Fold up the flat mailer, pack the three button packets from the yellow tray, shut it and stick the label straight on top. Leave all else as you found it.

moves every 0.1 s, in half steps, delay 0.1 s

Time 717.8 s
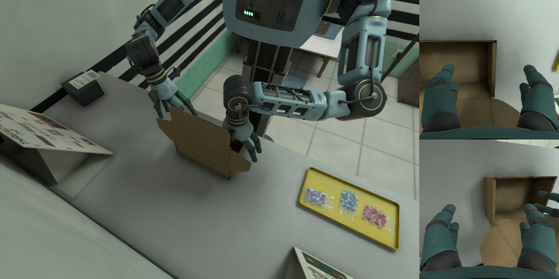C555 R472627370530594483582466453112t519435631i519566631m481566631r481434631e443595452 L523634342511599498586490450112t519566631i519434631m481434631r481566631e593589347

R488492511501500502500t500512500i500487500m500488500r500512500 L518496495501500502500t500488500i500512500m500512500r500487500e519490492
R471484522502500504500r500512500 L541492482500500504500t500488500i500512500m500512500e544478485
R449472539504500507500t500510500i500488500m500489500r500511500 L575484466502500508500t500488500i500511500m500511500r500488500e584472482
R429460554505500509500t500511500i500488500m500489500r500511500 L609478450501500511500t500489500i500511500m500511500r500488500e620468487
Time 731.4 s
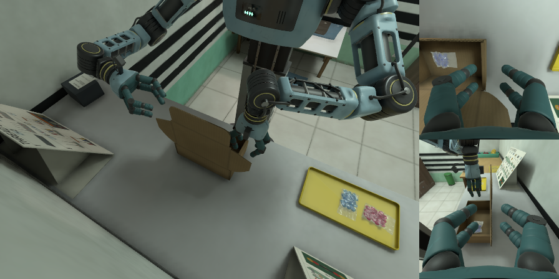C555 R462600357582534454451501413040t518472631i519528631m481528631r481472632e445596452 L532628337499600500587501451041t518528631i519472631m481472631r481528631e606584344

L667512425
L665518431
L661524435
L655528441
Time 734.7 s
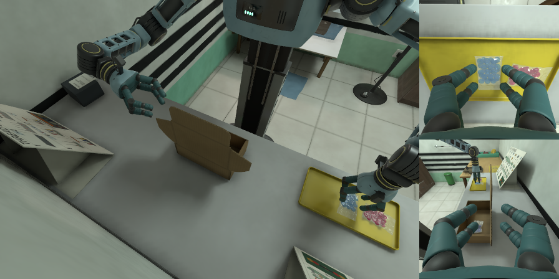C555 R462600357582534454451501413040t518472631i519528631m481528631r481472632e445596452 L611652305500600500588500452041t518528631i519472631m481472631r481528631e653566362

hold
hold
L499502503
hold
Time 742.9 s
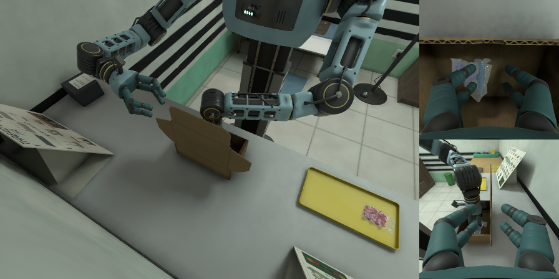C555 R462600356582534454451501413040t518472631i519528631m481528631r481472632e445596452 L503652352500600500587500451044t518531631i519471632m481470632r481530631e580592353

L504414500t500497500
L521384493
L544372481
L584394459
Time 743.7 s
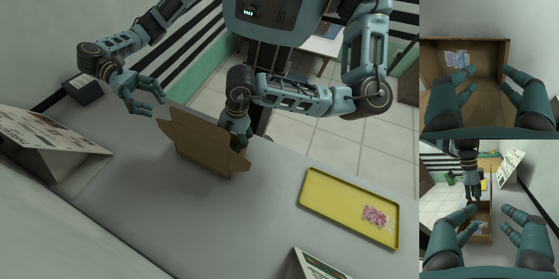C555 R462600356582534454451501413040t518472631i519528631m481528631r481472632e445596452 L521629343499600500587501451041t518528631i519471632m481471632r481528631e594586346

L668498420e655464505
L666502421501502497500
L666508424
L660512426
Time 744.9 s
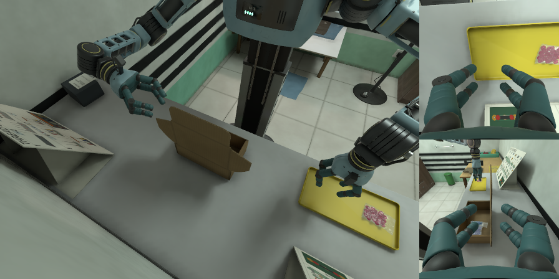C555 R462600356582534454451501413040t518472631i519528631m481528631r481472632e445596452 L594637309499600500584501446041t518528631i519471632m481471632r481528631e650566359

L645530440
L643530441497504499500
L638528443497504499500
L619524451
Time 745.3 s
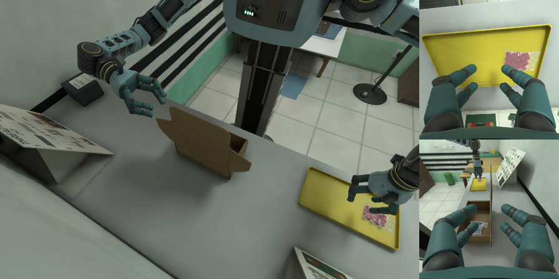C555 R462600356582534454451501413040t518472631i519528631m481528631r481472632e445596452 L616642299499600500583501444041t518528631i519471632m481471632r481528631e653563362

L595518462499504498500
L560510476
L531504490
hold
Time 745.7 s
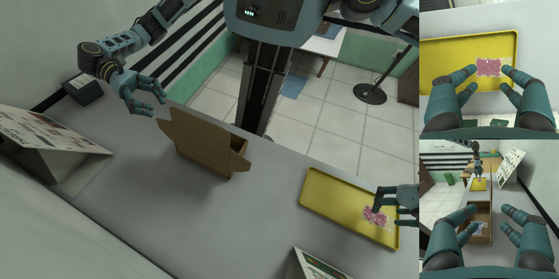C555 R462600356582534454451501413040t518472631i519528631m481528631r481472632e445596452 L628644294500600500582501443041t518528631i519471632m481471632r481528631e653564362

hold
hold
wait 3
R498500505 L496498502
L495498503
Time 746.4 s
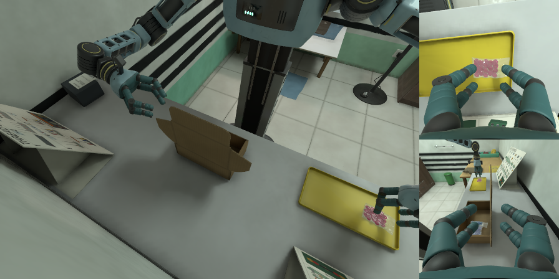C555 R462600356582534454451501413040t518472631i519528631m481528631r481472632e445596452 L629644294500600500582500443041t518528631i519471632m481471632r481528631e653564362

hold
R497500504
hold
hold
hold
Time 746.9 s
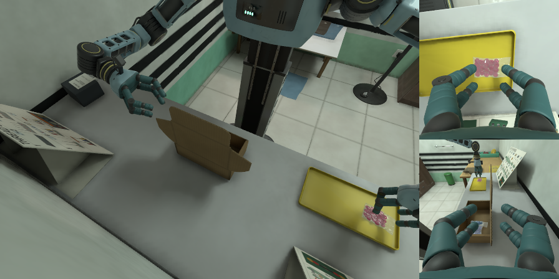C555 R462600357582534454451501413040t518472631i519528631m481528631r481472632e445596452 L628644294500600500582500443041t518528631i519471632m481471632r481528631e653564362

L499512503
L499528503
L496542502
L496550502
L496552502
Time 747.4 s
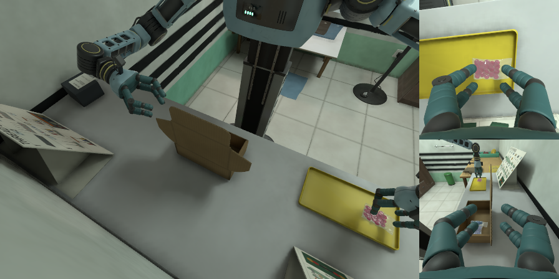C555 R462600357582534454451501413040t518472631i519528631m481528631r481472632e445596452 L628647294500600500582500443041t518528631i519471632m481471632r481528631e652565361

L497548504
L498534501
hold
Lm500501499
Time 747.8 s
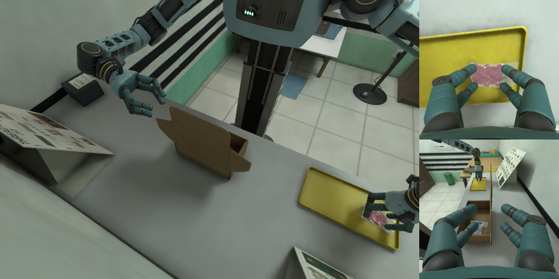C555 R462600357582534454451501413040t518472631i519528631m481528631r481472632e445596452 L628655294500600500582500443041t518528631i519471631m481471632r481528631e650569360

Li500501499
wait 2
Li500501500
Lt500501500
R503498501 Lm500500501
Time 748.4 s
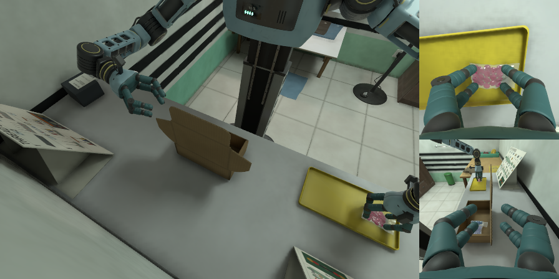C555 R461601357582534454451501413040t518472631i519528631m481528631r481472632e445596452 L627655294500600500582500443040t518528631i519472630m481472631r481528631e650570360

hold
Li500500501
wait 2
Lt500490500i500506500m500506500r500494500
Li500509499m500509499r500491499
Lt500488498i500510498m500510498r500490498
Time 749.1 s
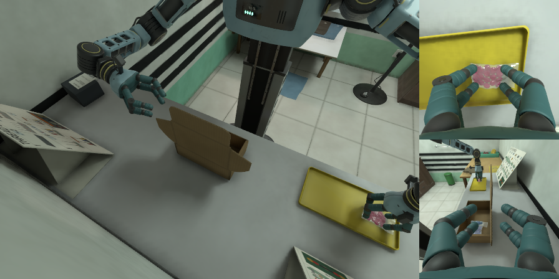C555 R462600357582534454451501413040t518472631i519528631m481528631r481472632e445596452 L627655294500600500582500443035t518524631i519474631m481474631r481526631e650570360

L501504502t500487498i500510498m500510498r500490498
Lt500487497i500510497m500510497r500490497
Lt500488497i500510497m500510497r500490497
Lt500488497i500510497m500510497r500490497
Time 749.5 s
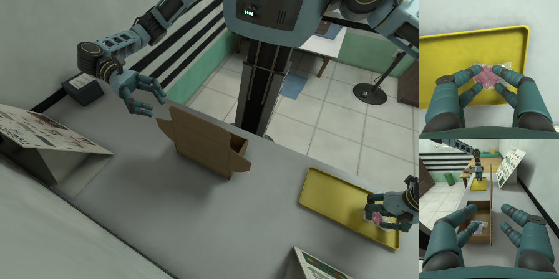C555 R462600357582534454451501413040t518472631i519528631m481528631r481472632e445596452 L627656294500600500582500443012t518509629i519481629m481483629r481515629e650570360

Lt500489497i500509497m500509497r500491497
Lt500489496i500509496m500509496r500491496
Lt500491496i500509497m500509496r500491496
Li500509497m500509496r500491496
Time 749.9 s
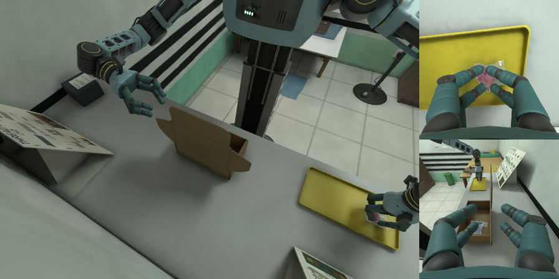C555 R462600357582534454451501413040t518472631i519528631m481528631r481472632e445596452 L627656294500600500582500443002t518501627i519483628m481488627r481508626e650570360

Lm500509496r500491496
Lr500491496
Lr500491495
L501498502
L501482502
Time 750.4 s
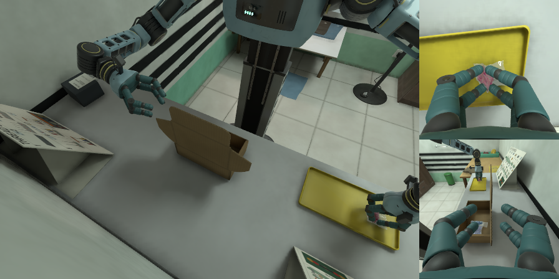C555 R462600357582534454451501413040t518472631i519528631m481528631r481472632e445596452 L627656294500600500582500443002t518501627i519483629m481488627r481507626e650570360

L501462502
L501434502
L501414502
L500410504
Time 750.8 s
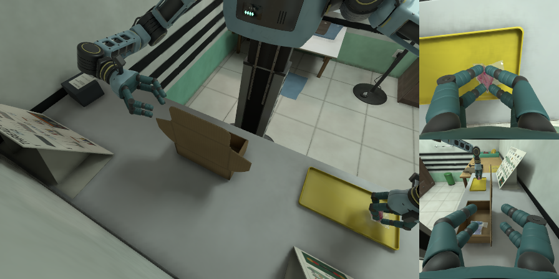C555 R462600356582534454451501413040t518472631i519528631m481528631r481472632e445596452 L628650293500600500582500443002t518501627i519483629m481488627r481507626e651568361

L500420504
L500444504
hold
hold
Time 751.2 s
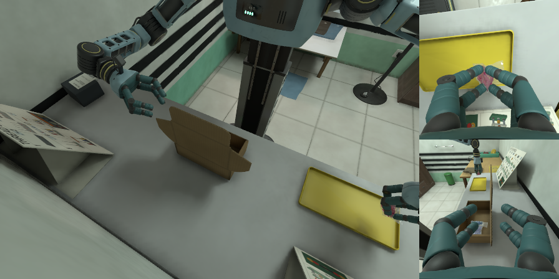C555 R462600357582534454451501413040t518472631i519528631m481528631r481472632e445596452 L628639294500600500582500443002t518501627i519483629m481488627r481507626e654562363

hold
hold
hold
hold
hold
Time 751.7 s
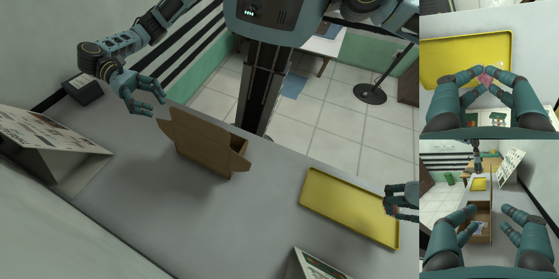C555 R462600356582534454451501413040t518472631i519528631m481528631r481472632e445596452 L628638294500600500582500443002t518501627i519483629m481488627r481506626e654562363

hold
R497500504
hold
hold
hold
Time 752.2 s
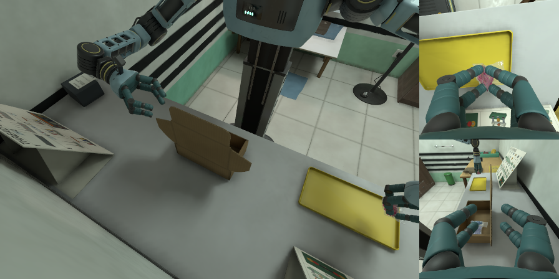C555 R462600357582534454451501413040t518472631i519528631m481528631r481472632e445596452 L628638294500600500582500443002t518501627i519483629m481488627r481506626e654562363

hold
L479494511
L455490522500498500500
L418482538
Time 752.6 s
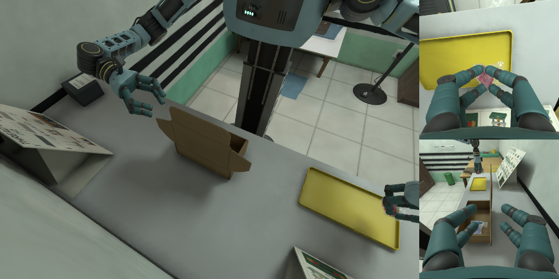C555 R462600357582534454451501413040t518472631i519528631m481528631r481472632e445596452 L626638294500600500582500443002t518501627i519483629m481488627r481507626e654562363

L387476552500496500500
L362472564501496502500
L348470571501494502500e480516479
L341468575501494502500
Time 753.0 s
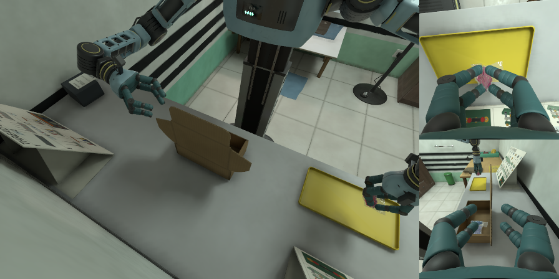C555 R462600357582534454451501413040t518472631i519528631m481528631r481472632e445596452 L613635300500600500583500444002t518501627i519483629m481488627r481506626e654562362

L339468576500494500500
L337468577500494500500
L337468577
L336468575501494502500
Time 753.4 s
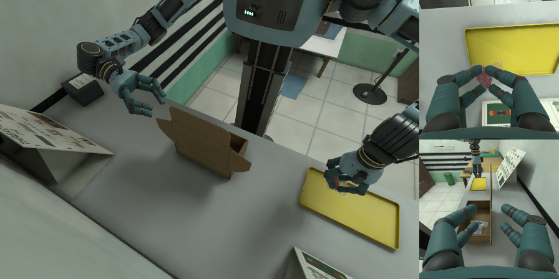C555 R461601357582534454451501413040t518472631i519528631m481528631r481472632e445596452 L588631311500600500585499447002t518501627i519483629m481488627r481507626e649566358

L336468575
L337474577501496502500
L336478580e373542451
L337482582499498503500e362538459
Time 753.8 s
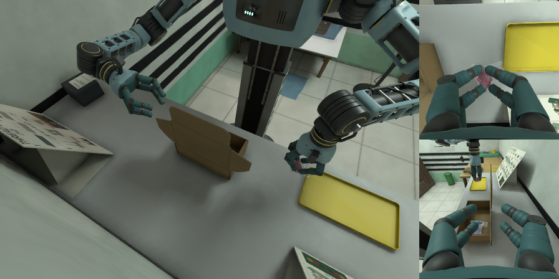C555 R461601357582534454451501413040t518472631i519528631m481528631r481472632e445596452 L563626322500600500586500449002t518501627i519483629m481488627r481506626e634575350

L337486582
L337492582
L340498582
L343512581
